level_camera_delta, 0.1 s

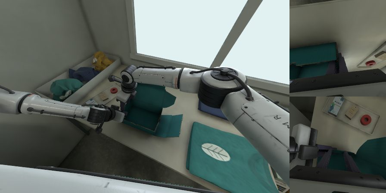R -122 490 358, -24 97 9, 39 1 92, 51. L -133 551 340, 23 81 54, -92 1 39, 9. Base. Head 7 49. Camera 579, 0 75 66, 100 0 0

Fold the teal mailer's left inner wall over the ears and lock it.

R504511505501500499495 L500504499499500500497 B500500500 E500499
